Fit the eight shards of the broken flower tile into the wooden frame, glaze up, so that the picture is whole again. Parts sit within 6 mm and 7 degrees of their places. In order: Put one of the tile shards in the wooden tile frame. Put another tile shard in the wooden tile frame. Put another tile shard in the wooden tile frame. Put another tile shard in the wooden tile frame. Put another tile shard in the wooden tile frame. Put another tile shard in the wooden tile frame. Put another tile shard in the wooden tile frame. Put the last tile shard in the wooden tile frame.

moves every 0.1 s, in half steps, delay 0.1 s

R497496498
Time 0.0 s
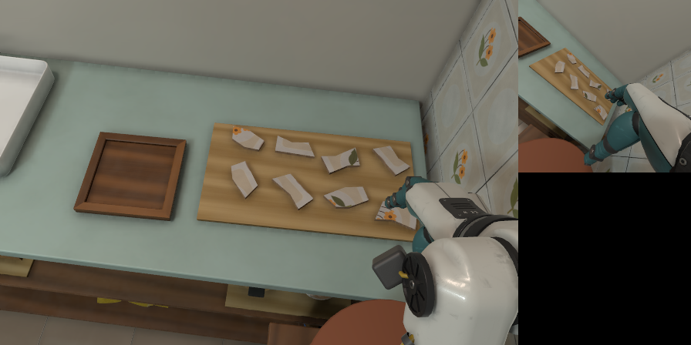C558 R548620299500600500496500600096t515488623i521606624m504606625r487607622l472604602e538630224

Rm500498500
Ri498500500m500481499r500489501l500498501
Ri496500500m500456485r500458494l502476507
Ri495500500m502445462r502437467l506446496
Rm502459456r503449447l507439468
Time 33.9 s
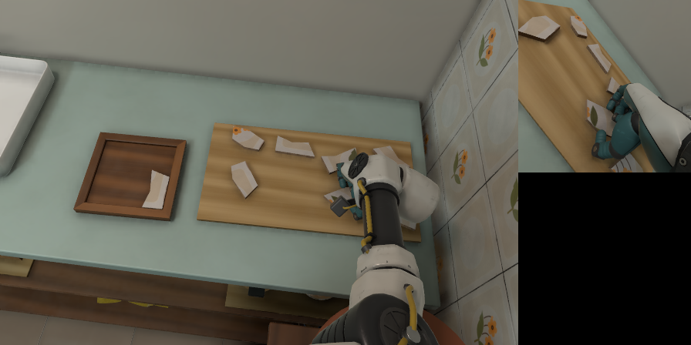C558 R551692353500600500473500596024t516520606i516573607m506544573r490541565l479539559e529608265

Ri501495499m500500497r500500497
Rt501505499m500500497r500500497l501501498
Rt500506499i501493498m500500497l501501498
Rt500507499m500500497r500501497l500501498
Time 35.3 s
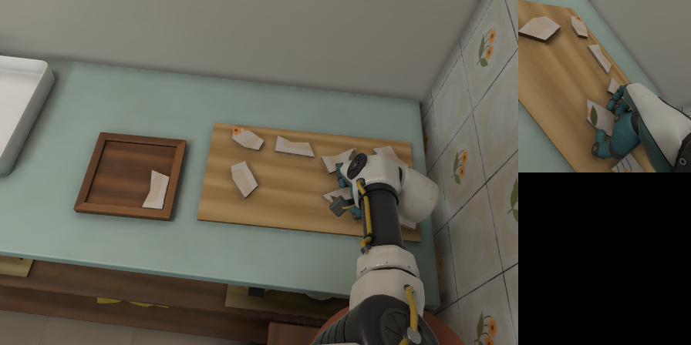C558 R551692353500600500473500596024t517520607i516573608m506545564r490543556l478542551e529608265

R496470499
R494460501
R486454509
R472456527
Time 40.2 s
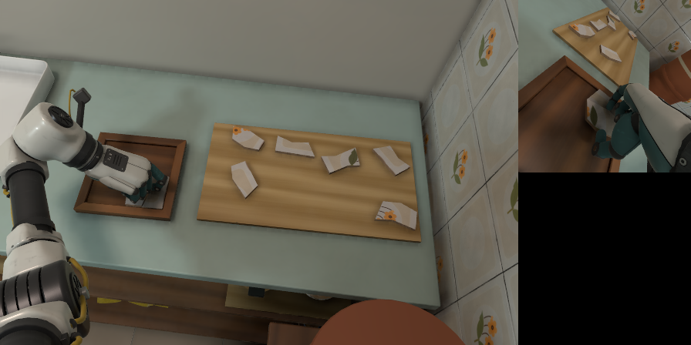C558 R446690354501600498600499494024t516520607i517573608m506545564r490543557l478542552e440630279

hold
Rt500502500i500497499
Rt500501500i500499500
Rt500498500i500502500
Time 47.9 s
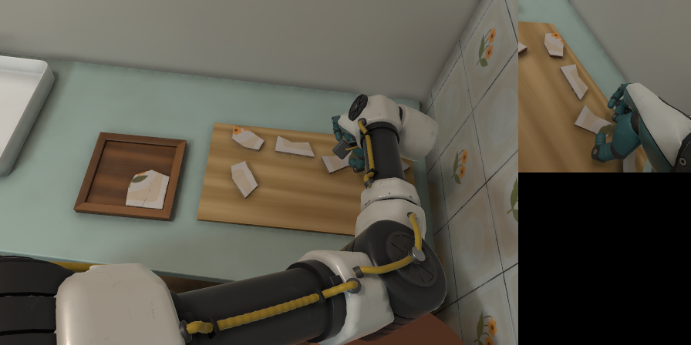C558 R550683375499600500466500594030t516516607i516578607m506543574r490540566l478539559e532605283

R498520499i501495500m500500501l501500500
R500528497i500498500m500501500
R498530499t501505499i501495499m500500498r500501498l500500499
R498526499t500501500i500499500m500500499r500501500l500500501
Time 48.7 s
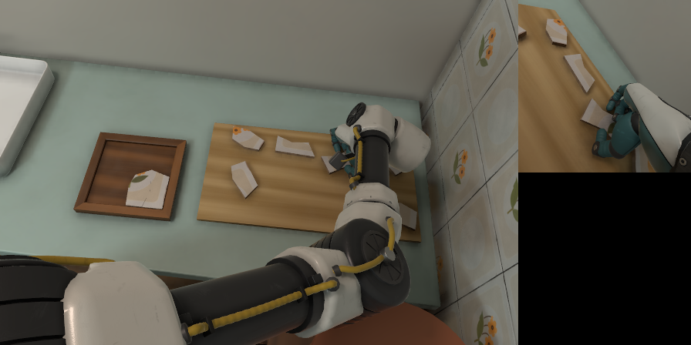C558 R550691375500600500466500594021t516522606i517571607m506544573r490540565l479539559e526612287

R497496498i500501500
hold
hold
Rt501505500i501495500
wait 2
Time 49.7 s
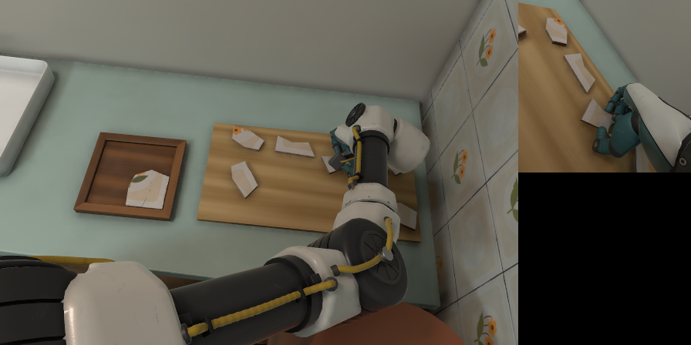C558 R550692375501600500466500594016t517525607i517567609m506544574r490540566l479539560e526612287

Rt500505497i501494496m500500497r500500497l500500497
Rt501510497i502491496l501500497
Rm500500497r500500497
Rt500508497m500500497r500500497l501501497
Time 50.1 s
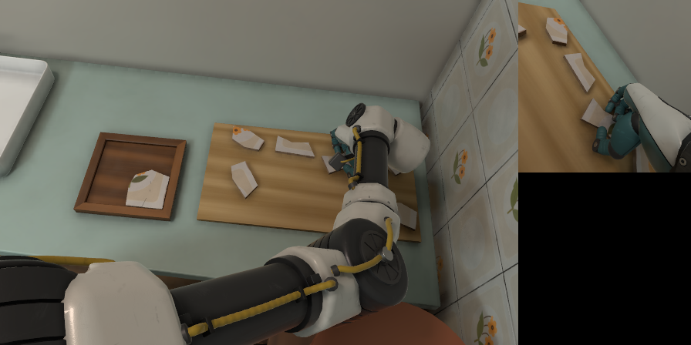C558 R550692375501600500466500594016t517525606i517567607m506544572r490540563l479539557e526612287

Rm500500497
Ri501490496m500500497r500500497
Rm500500497r500500497l500500498
hold
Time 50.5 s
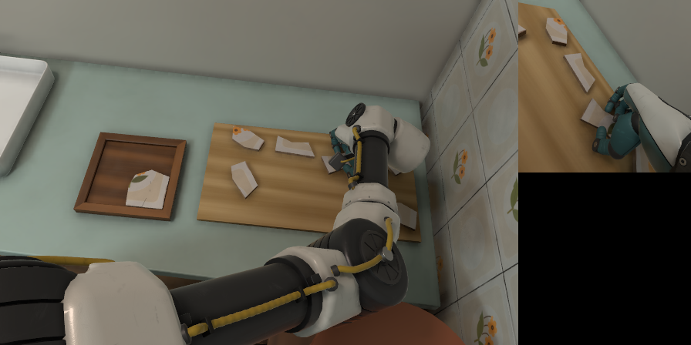C558 R550692375501600500466500594016t518525607i518567608m506544568r491540560l479540554e526612287

R497494498m500500497r499501498l500500498
R497486498
R497476498m500500497r500501499l500501499
R496462499500498500500
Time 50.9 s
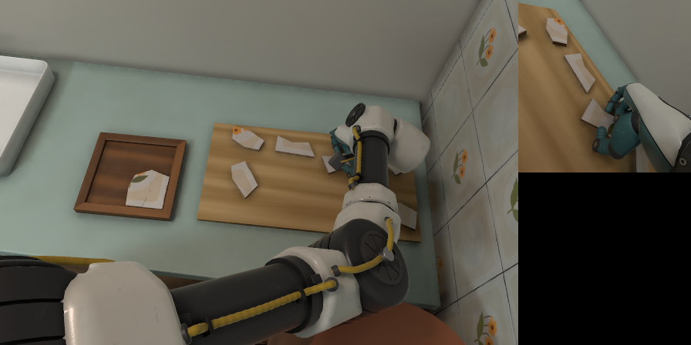C558 R550692375501600500466500594016t517525607i518567608m506544565r490541558l479540552e527612287

R492456501500496500500m500501498r500501499l500501499
R475456506500488500500
R456464512500478500500
R430476520500466500500r500501499
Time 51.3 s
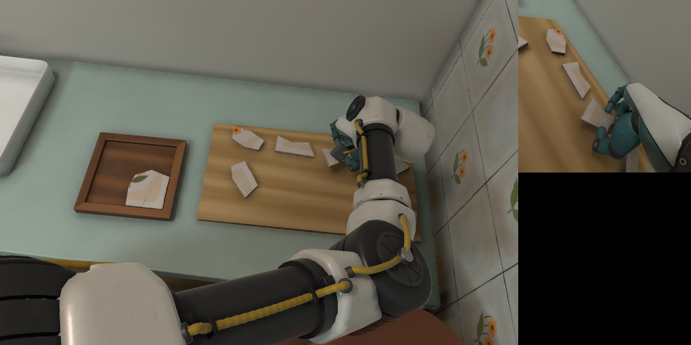C558 R549684376501600500463500593016t517525607i518567608m506545563r490542557l478541551e530607285

R409488524500456500500
R389494524499450502500
R383496519500448500500
R379496511500450500500
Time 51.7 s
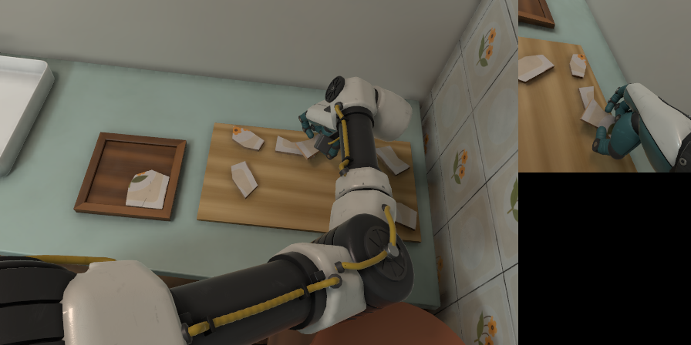C558 R533682380501600500440500580016t517525607i518567608m506545562r490542556l478541551e526611289

R376496504500452500500
R375494496499454502500
R373496489499458502500
R370496482500460500500
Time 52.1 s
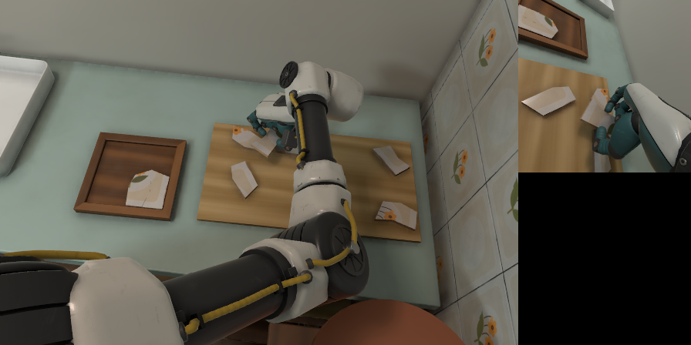C558 R509682381500600500417500556016t517525607i518567608m506545562r490543556l478541551e518619293

R368498475500462500500
R366496469500464500500
R365496460499468502500
R362496453499472502500
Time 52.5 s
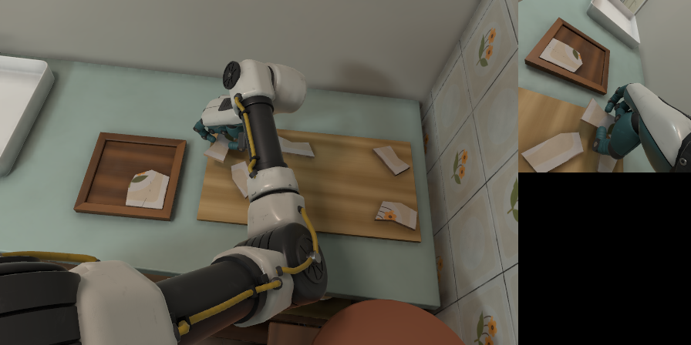C558 R483682377501600500405500532016t517525607i518567608m506545562r490543556l478541551e507628292

R360496447500474500500
R357496440500476500500
R363498436500478500500
R382502441499484502500
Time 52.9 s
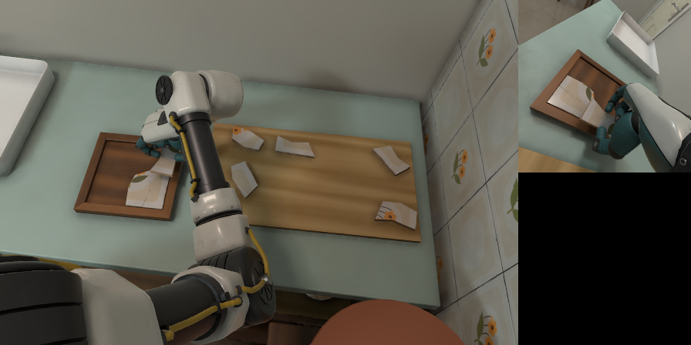C558 R457682367500600501401500514016t517525607i518567608m506545562r490543556l478541551e492638288

R405506450499488502500
R440514467500492500500
R466518482
R487518490
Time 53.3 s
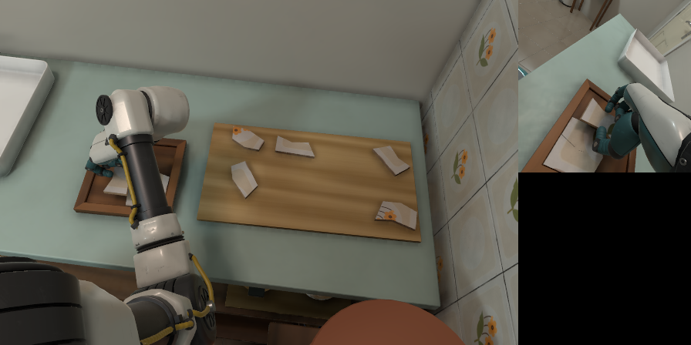C558 R439683357500600500400500506016t517525607i518567608m506545562r490543556l478541551e475645282

R495514496
hold
hold
hold
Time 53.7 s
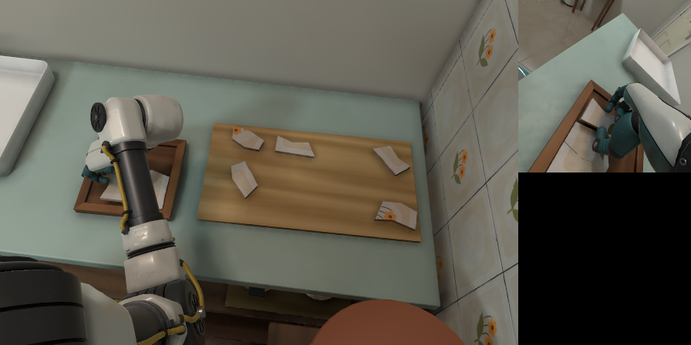C558 R436687356500600500400500505016t517525607i518567608m506545562r490543556l478541551e473646280

hold
R497500500500498500500
R497504500
R496506499498498499500
R498506499
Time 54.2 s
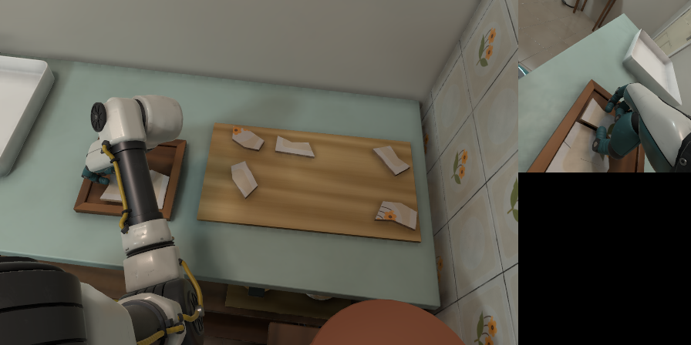C558 R436687356500600500400500504016t517525607i518567608m506545562r490543556l478541551e472646281

R498508499
R501508498
R501504496
R506500492
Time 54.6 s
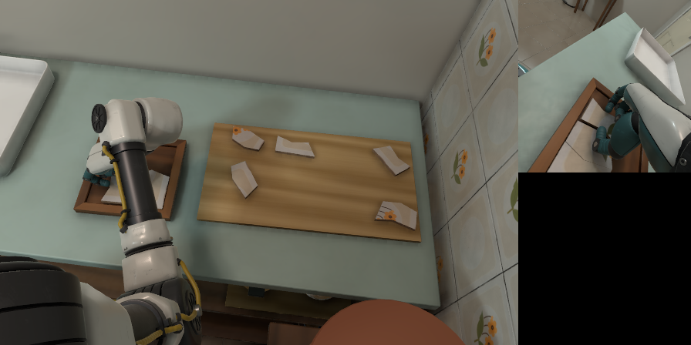C558 R436690356500600500400500504016t517525607i518567608m506545562r490543556l478541551e472646281

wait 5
R500498497
hold
R501498498
hold
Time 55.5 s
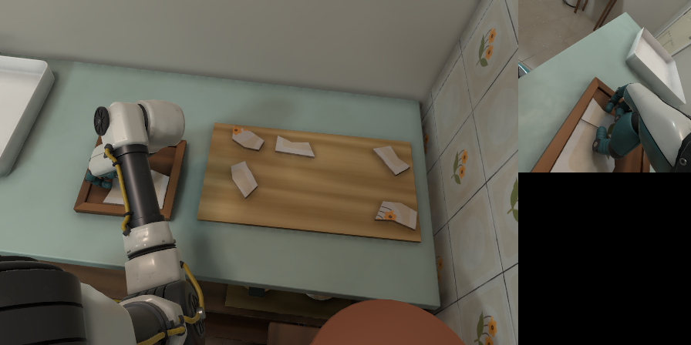C558 R437690355500600500400500504016t517525607i518567608m506545562r490543556l478541551e473646280

hold
Rt500505498i501494498
Rt500501500i500498500
Rt500498500i500501500
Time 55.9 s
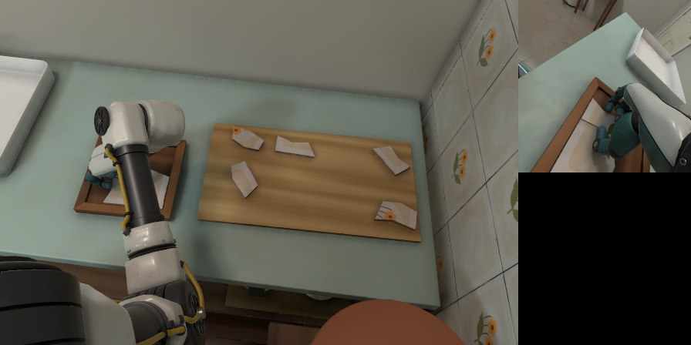C558 R437690355500600500400500503016t517525607i518568608m506545562r490543556l478541551e473646280

Rt500496500i500504499
R500496497t499493500i499508499m500500501r500500501l500500501
Rt498492500i498510499m500499506r500500503l500500503
Ri499506500m500500507r500499504l500499503
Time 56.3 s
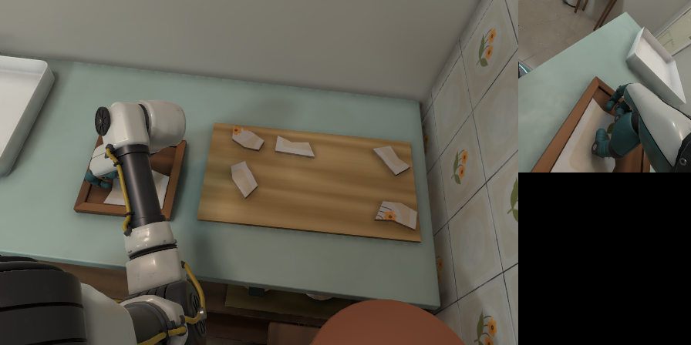C558 R437690355501600500400501504024t517520607i517573608m506545563r490542557l478541552e473646280

Rt500497500m500500506r500498507l501498505
Rm500500506l500499503
Rr499500503l500500503
R498494499m500499503r500500502l500500502
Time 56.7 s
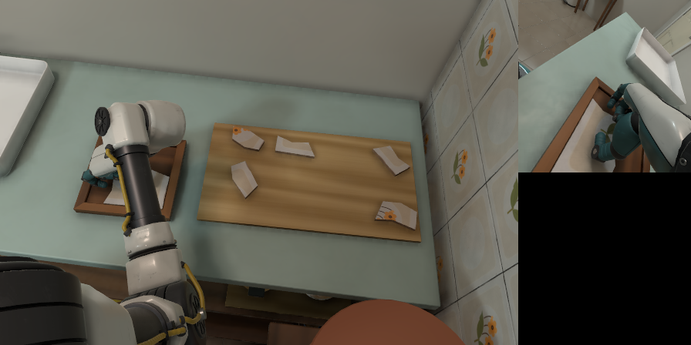C558 R437690355501600500400501504030t516516607i516578608m506544572r490540564l478540556e473646280

R498488499r500500502
R498478499m500500501
R500468500500502500500l501500501
R504462501500510500500
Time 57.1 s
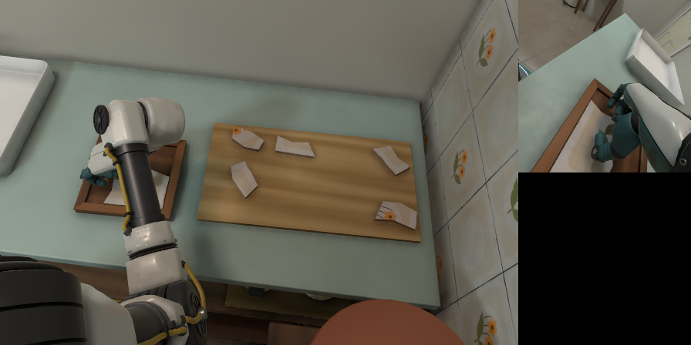C558 R437687355500600500400500504030t516516607i516578608m506543574r490540566l478540558e473646280

R514466501500528500500
R526476499500550500500
R537488501500574500500
R546494502500590500500
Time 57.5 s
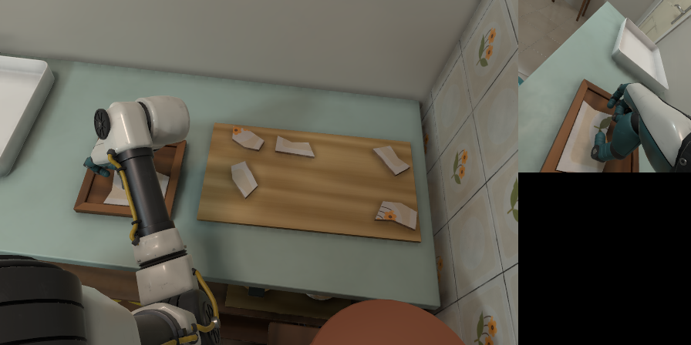C558 R441682356500600499404500527030t516516607i516578608m506544574r490541566l479540559e478646277

R555498504502602501500
R556496505502604501500
R559498505501602498500
R559498505501598498500
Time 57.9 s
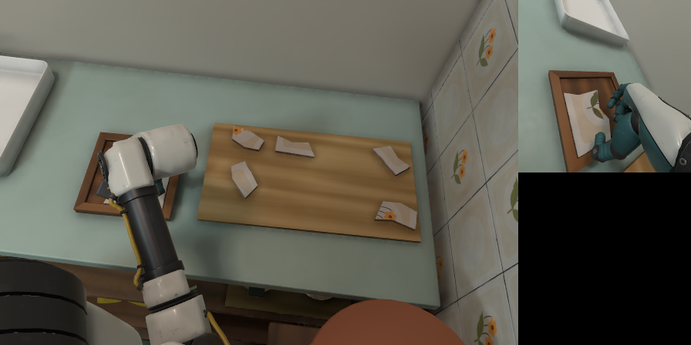C558 R452682357499600499441500581030t516516607i516578608m506544574r490541566l479540559e483647264

R559500505501594498500
R558498506501590498500
R560498507500586497500
R560500507500580497500
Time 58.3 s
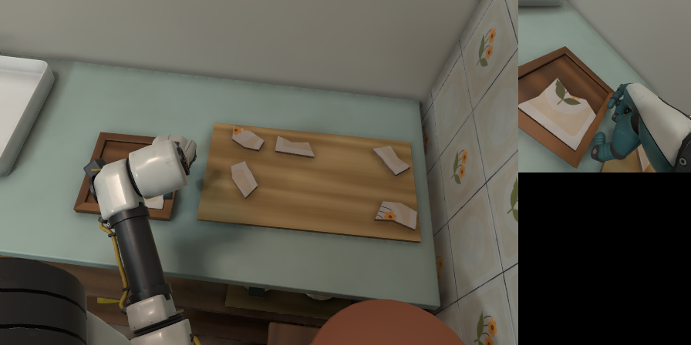C558 R463682358498600500500500600030t516516607i516578608m506544574r490541566l479540559e479648256

R561500506500576497500
R561500506500574497500
R561498506498568499500
R560498507498562499500
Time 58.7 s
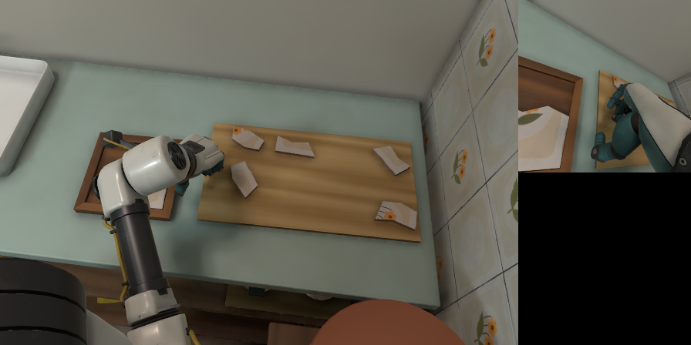C558 R475682359499600501548500588030t516516607i516578608m506544574r490541566l479540559e477649259

R561498506498558499500
R559498505500554497500
R559498505500548497500
R555498507498542499500
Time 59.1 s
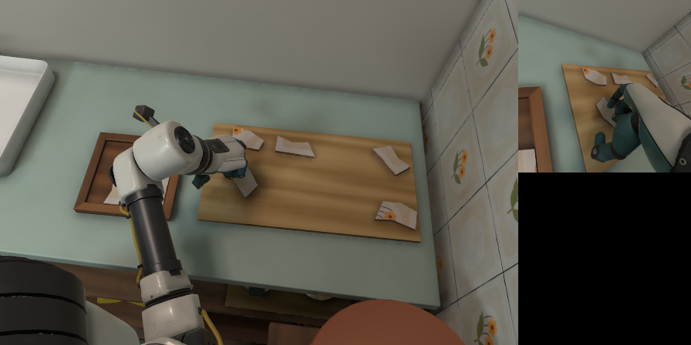C558 R488682361499600501578500563030t516516607i516578608m506544574r490541566l479540559e480648265

R549498505498534499500
R540500503498526499500
R526500502500516500500
R514498501500508500500
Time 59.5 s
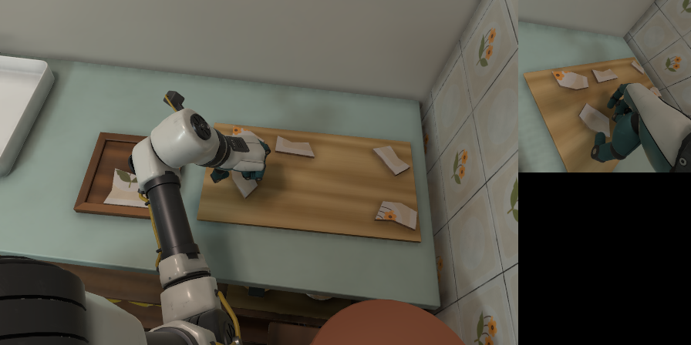C558 R497683362499600500590501544030t516516607i516578608m506544574r490541566l479540559e485646271

R506498499500504500500
hold
hold
R497506500500500497500
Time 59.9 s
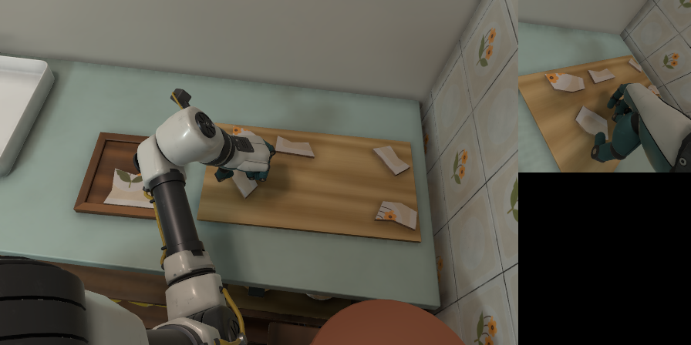C558 R498683362499600500591501542030t516516607i516578608m506544574r490541566l479540559e487645272

R497516500
R496526499
R497530500
R497528500
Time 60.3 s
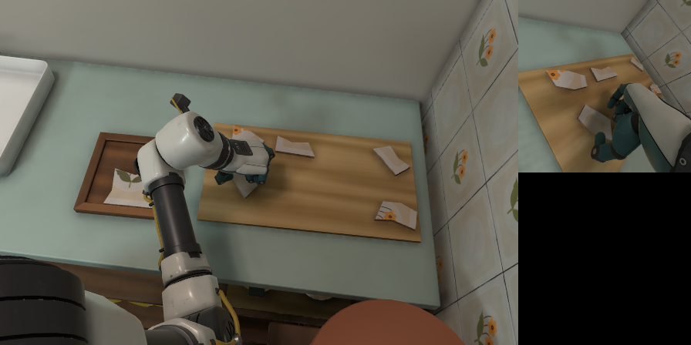C558 R498686362500600500591500542030t516516607i516578608m506544574r490541566l479540559e485645271

R498524499
R498514499
R498508499
hold
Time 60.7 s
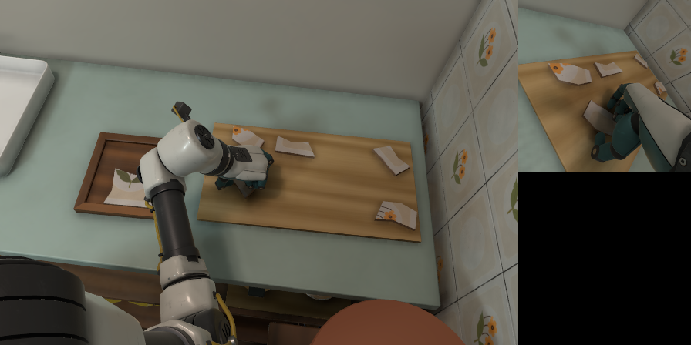C558 R498691362500600500591500542030t516516607i516578608m506544574r490541566l479540559e484646271

hold
R498498499498500499500
hold
hold
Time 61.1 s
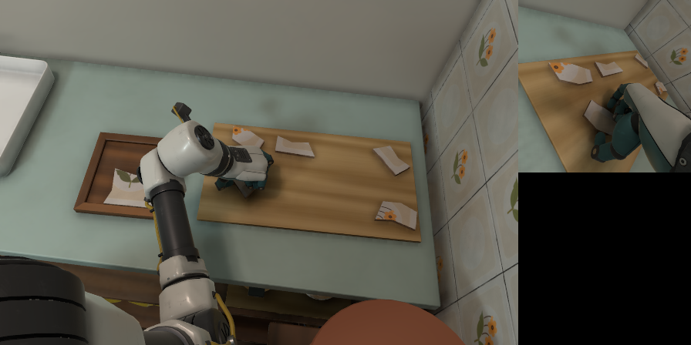C558 R498692362500600500591500542030t516516607i516578608m506544574r490541566l479540559e484646271

Rt500505500i500495500
hold
Ri500495500
Rt501503499i501495500
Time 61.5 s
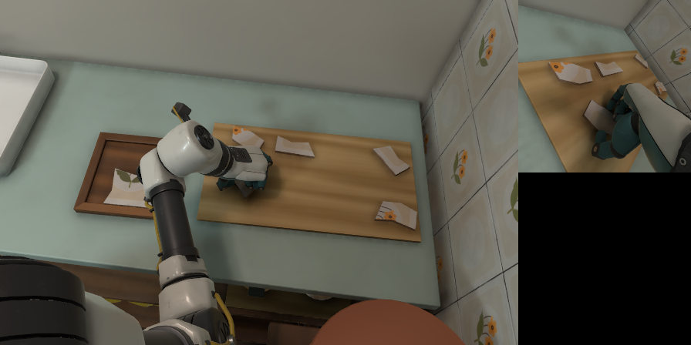C558 R498692362501600499591500542024t516520607i516573608m506544574r490541566l479540559e483646271

Ri501495500
Rt500499500i500499500
Rt499501500i500497499m500500499
Rt499503499i500497498m500500497r500500498l500500498
Rt500505499i501495499r500500497
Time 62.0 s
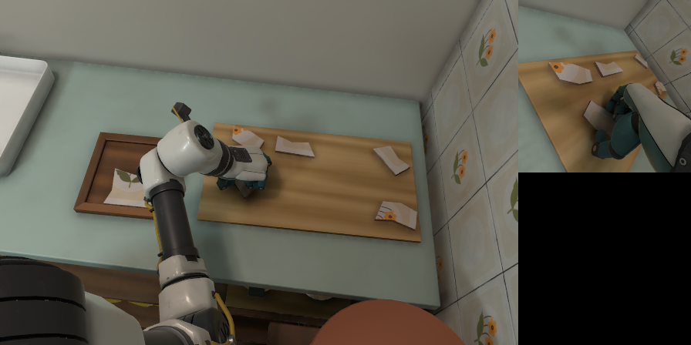C558 R498692362501600499591500542022t517520607i517571608m506544574r490541566l479540559e483646271

Rm500500497l500500498
Rt500505498i501494498m500500497r500500497l500500498
Rt500506498i501493498m500500497r500500497l500500498
Rm500500497l500501498
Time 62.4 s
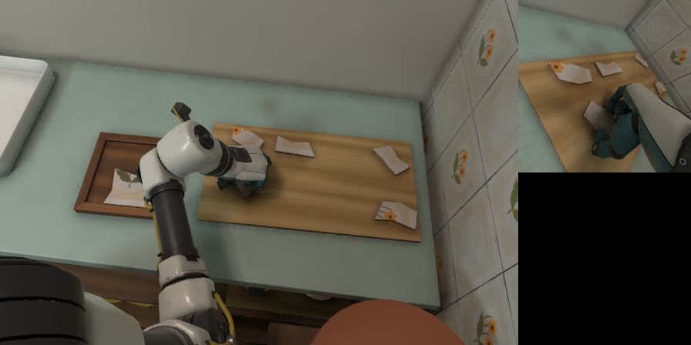C558 R498692362501600499591500542021t517521607i517571608m506544571r490540563l479540557e483646271

R498496499t500507498i501492497m500500497r500501497l500501498
R498488499
R497478500t500508497i501491496m500500497r500501498l500501498
R497464500500498500500t500510497i502490496m500501498r500501498l500501498
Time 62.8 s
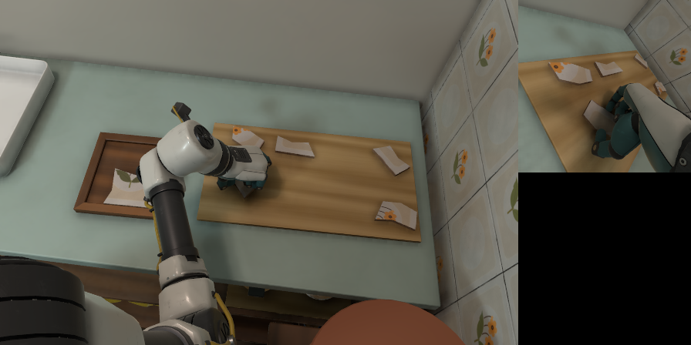C558 R498692362501600499591500542021t517521607i517571608m506544567r490541560l478541554e484646271

R493456500500494500500
R483456500501482498500m500501498r499501498l500500499
R470464497500468500500
R451478495500450500500
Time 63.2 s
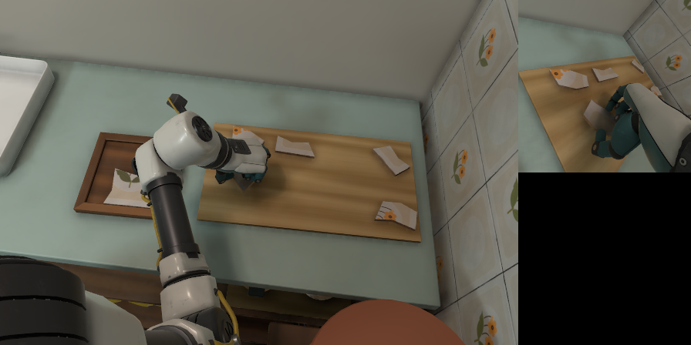C558 R497684362501600499589500546022t517521607i517571608m506545564r490542557l478542552e485646271

R436490495500434500500
R424496495500422500500
R419496494500416500500
R418498493502414501500
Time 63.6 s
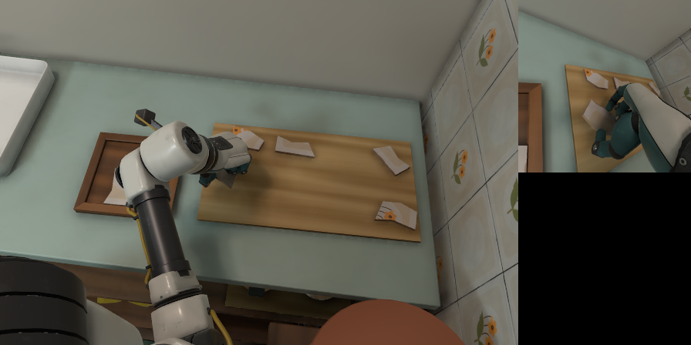C558 R488682361501600500568500573022t517521607i517571608m506545563r490542556l478541552e483647264

R418498493502414501500
R418498496502412501500
R418498496499414502500
R415498496499412502500
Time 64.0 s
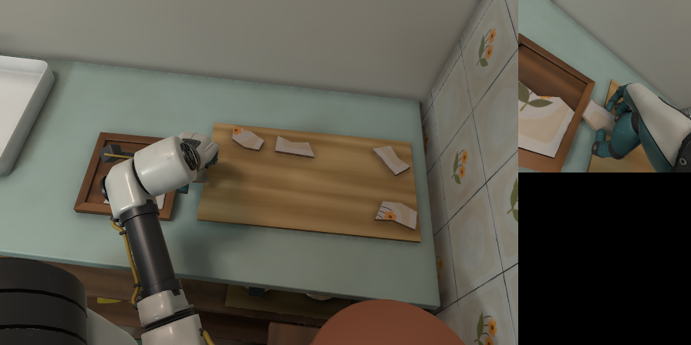C558 R472682360502600501517499598022t517521607i517571608m506545563r490542556l478541552e482648258

R415496496500412503500
R415496496500412503500
R416498494499412502500
R416498494499412502500
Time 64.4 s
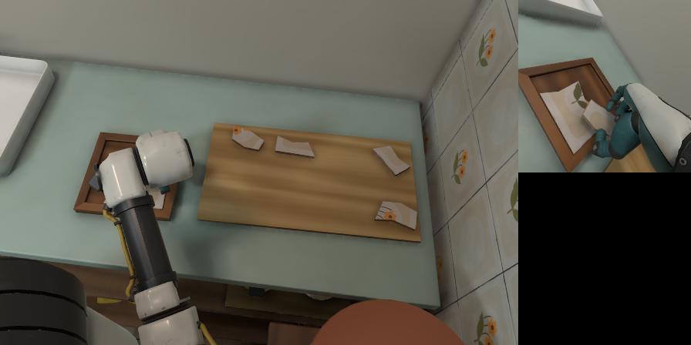C558 R455682359501600501453499588022t517521607i517571608m506545563r490542556l478541552e481648261

R416498494499412502500
R420496497499416502500
R421496495499418502500
R434500495499430502500
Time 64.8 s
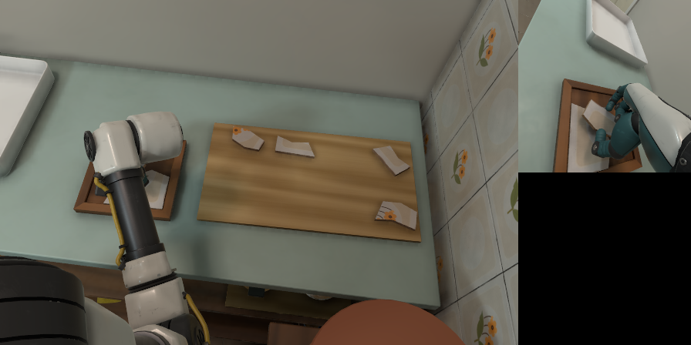C558 R439682358501600501412500548022t517521607i517571608m506545563r490542556l478541552e474648271

R446506495499444502500
R465514496499462502500
R480518497500478500500
R491518498
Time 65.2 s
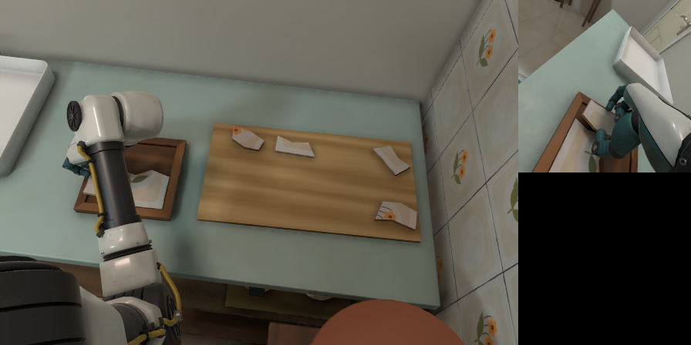C558 R428684357499600501401499511022t517521607i517571608m506545563r490542556l478541552e465647280

R497512498
R500506500
hold
hold
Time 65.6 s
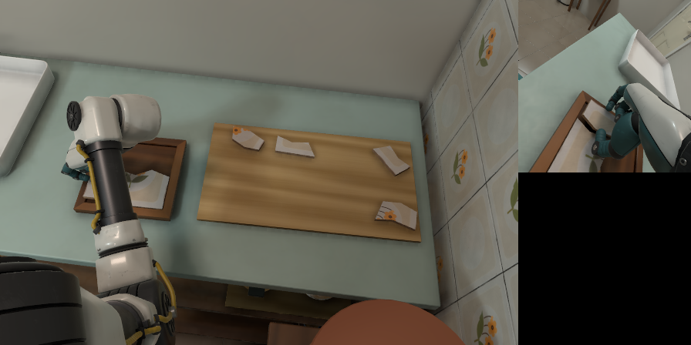C558 R427687357499600501400499507022t517521607i517571608m506545563r490542556l478541552e463646280

R498496499
hold
R500496497497498500500
R500498497493496502500
R498500499495496504500
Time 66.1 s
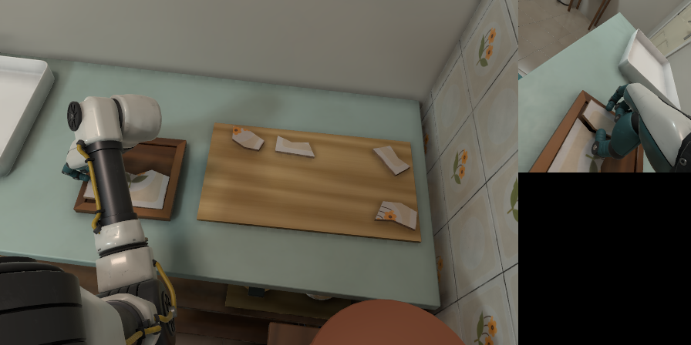C558 R427687357499600501400499507022t517521607i517571608m506545563r490542556l478541552e463646281

R498504499
R498508499
R498510496
R498506496
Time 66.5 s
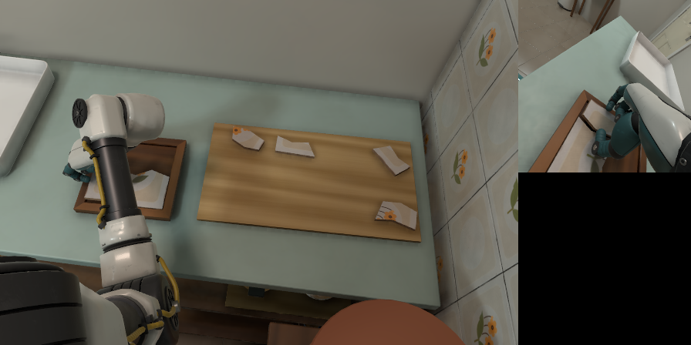C558 R427688357498600498400498505022t517521607i517571608m506545563r490542556l478541552e464646282

R500502493
R502498494
hold
hold
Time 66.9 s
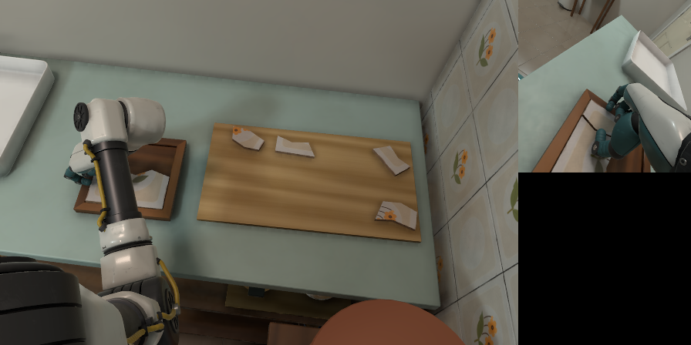C558 R428690356498600498400498505022t517521607i517571608m506545563r490542556l478541552e465646281

hold
Rt500505498i501495498
Rt499500500i500499500
Rt500498500i500502500
Rt499495500i499504500
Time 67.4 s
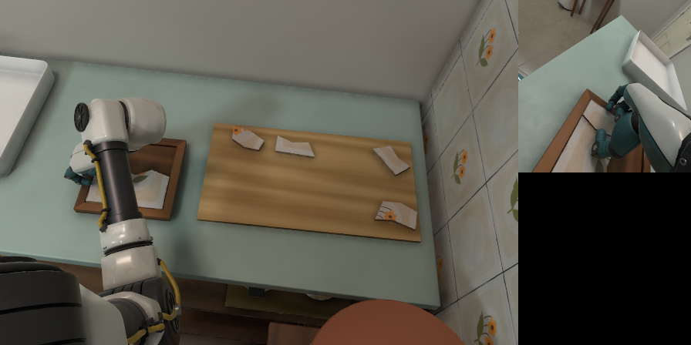C558 R428689356498600498400498505022t517521607i517571608m506545563r490542556l478541552e465646281

Rt500496500i499505500m500499502r500499501l500499501
Rt500498500m500499505r500499504l501498503
Rm500498507l501498503
Rm500499507r500499507l501499505
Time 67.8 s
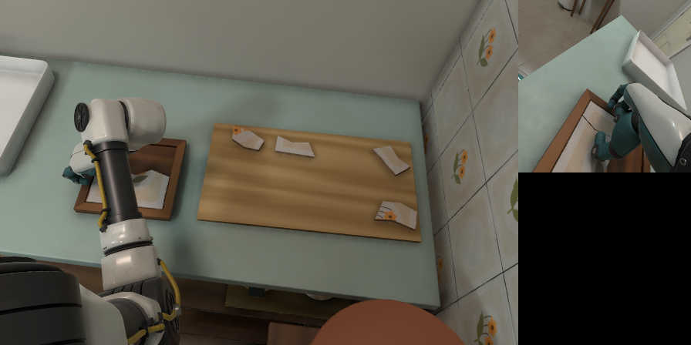C558 R428689356498600498400498505028t516517607i516576608m506544566r490541559l478540554e465646281

Rt500501499m500500506
Rr500499505l500500503
R498492499r500500502l500500502
R498486499m500500501
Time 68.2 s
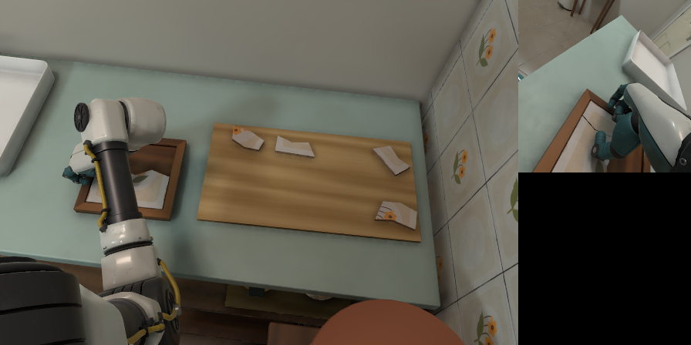C558 R428689356498600498400498505027t517518606i516576608m506543573r490540565l478539558e465646281

R500474500m500500501
R504466501l501500501
R520464507
R542470517
